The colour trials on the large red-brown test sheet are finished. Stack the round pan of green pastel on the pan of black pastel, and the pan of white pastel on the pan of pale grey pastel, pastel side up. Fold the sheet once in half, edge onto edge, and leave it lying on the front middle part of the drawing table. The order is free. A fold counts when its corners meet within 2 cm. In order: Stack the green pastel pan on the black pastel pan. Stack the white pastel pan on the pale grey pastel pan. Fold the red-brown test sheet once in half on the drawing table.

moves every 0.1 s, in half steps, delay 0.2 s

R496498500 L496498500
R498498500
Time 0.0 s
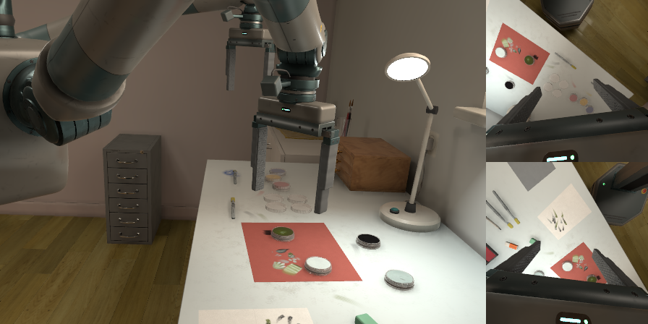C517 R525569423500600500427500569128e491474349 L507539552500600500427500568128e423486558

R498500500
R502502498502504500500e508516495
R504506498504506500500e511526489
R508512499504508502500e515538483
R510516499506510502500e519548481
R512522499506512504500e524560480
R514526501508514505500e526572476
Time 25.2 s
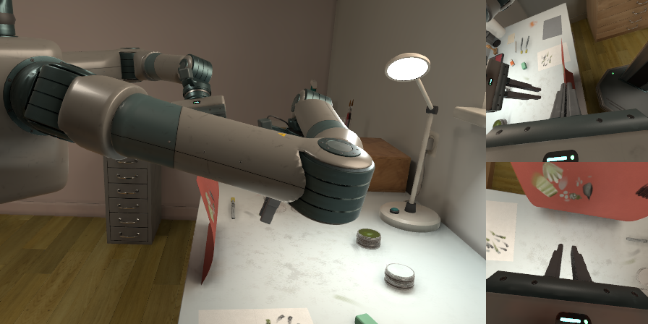C517 R519600469469595499497500600020e532546385 L483575475520575437403524497002e413525582

L494528500502500450500
L492528497502500450500
L492530499502502450500
L492530497502502450500
L492534497502502450500
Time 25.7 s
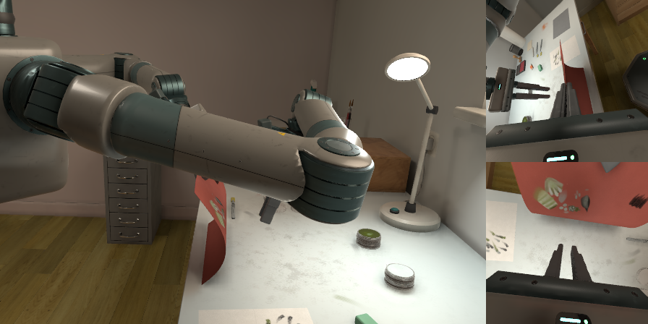C517 R519600469469595499497500600020e532546385 L482581475544564437416555497002e406532588

L494538498502500448500e449642510
L496540500502500448500
L498544500502500450500
L498544500502500454500
L498544500501498460500
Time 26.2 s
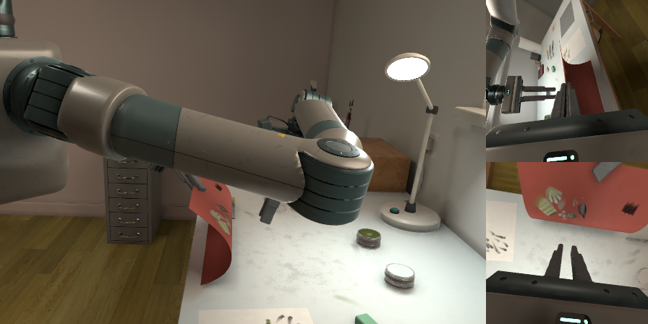C517 R519600469469595499497500600020e532546385 L482589475563546437440580499002e396559590

L498540500502498468500
L498528500502498478500
hold
hold
hold
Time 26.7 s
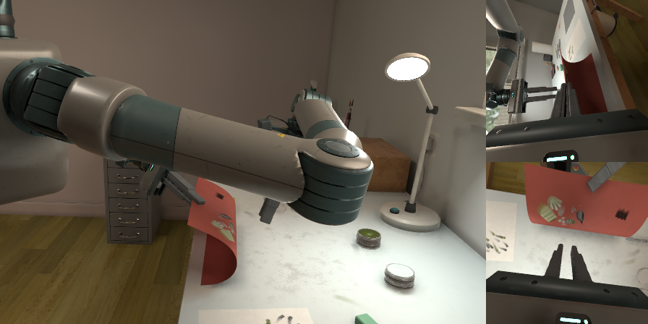C517 R519600469469595499497500600020e532546385 L482596475571533438457590499002e385580586

hold
hold
hold
L496496500
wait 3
R478498498 L506514500500502496500
R458498499 L518530501501502492500
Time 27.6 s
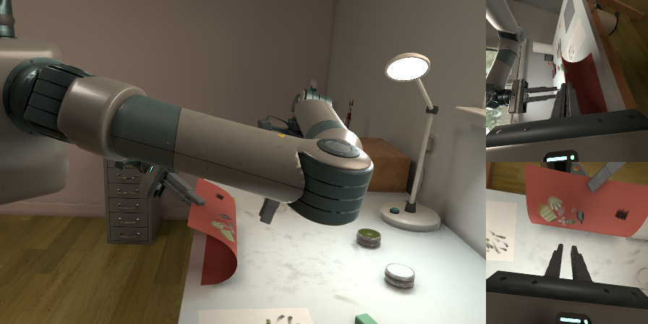C517 R519600469469595499497500600020e532546385 L482596475572532438458591499002e385580586

R430498497 L536546501501502492500
R410498497 L550550502501500492500e516522479
R392498496 L562550503
R380498495 L564548503500500496500
R374502494 L556544502
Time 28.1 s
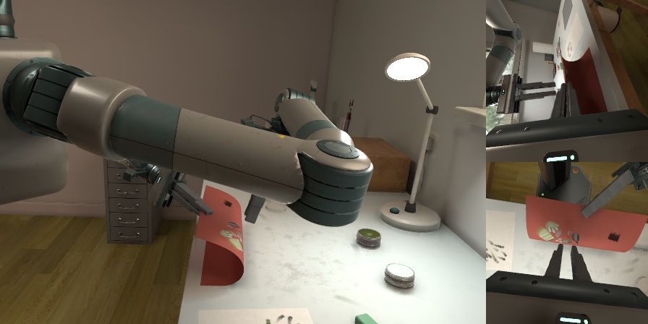C517 R506600468470595499497500600020e532547385 L489604475572529438462593499002e387584583

R374508494 L544544501
R392528494 L526548502
R416546496 L514550501
R448556496 L504550500
R470554498 L500546500
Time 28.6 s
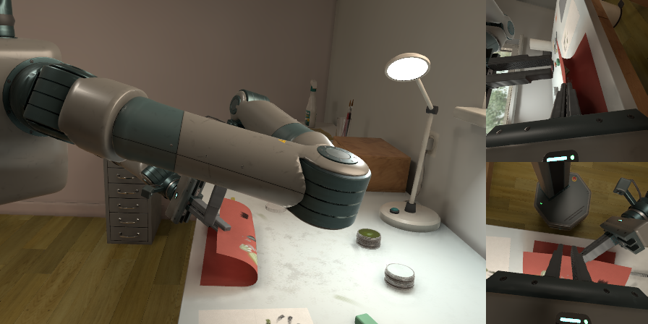C517 R484603468470595499497500600020e533551390 L498614476573528437463593499002e391587579

R488536499 L498532500
R494520500
L498506500
hold
hold
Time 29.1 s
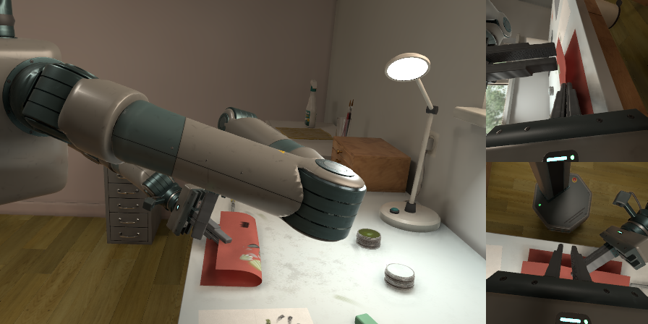C517 R480611467469595499497500600020e532555390 L498620476573528437463593499002e389590577

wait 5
R502516500500502500500
R504538500
R504558500
R502566500
R500560500e494518496
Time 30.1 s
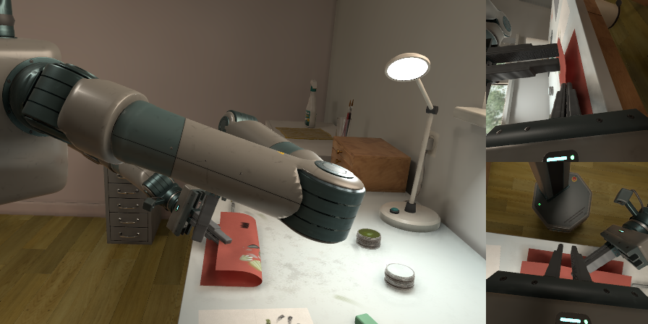C517 R481614468469595499498500600020e531557389 L498620476573529437463593499002e389590577

R498548500 L496498500500500498500
L490496499501500488500
R498512500 L480496498502500480500
L472496500500500480500
L468496500
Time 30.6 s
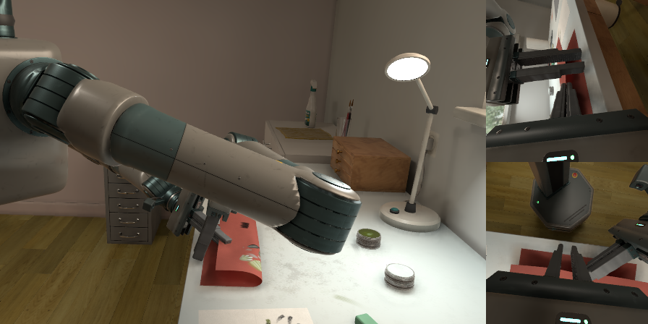C517 R481625468469595499498500600020e530560388 L498620476573527437466594500002e387593576

L468500498
L470504498
L476508498
L486510499
L492512499500502500500
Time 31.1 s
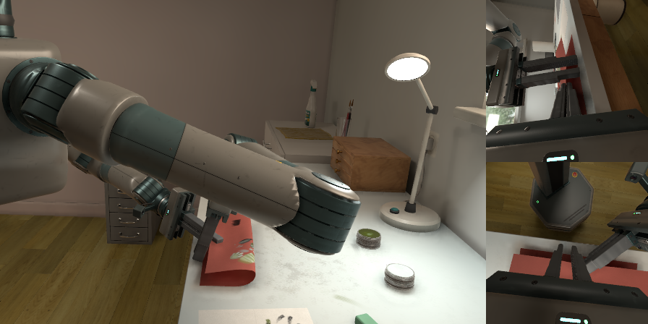C517 R481625468469595499498500600020e530560388 L492620475575521437473596499002e379599575

R498498500 L492512499
R496482500 L494508500
R494462500
R494434502500502496500
R500418504501500490522
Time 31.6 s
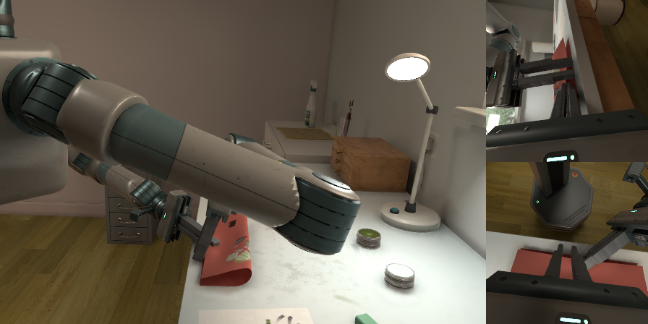C517 R481624468469595499498500600020e531559388 L491622475575520437473596499002e378600575

R527420514499500482500
R560434527500500476540
R591460539500500472540
R607482544500500470540
R607500542500500472540
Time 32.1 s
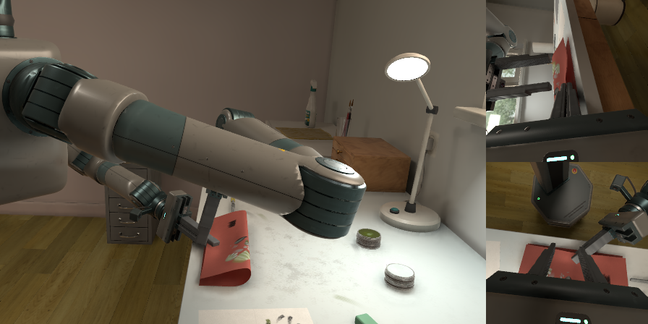C517 R487610470478598500498500600079e533553393 L491622475575520437473596499002e378600575

R600510536500500474523
R582516524502500478500
R563518513502500480500
R540514505
hold
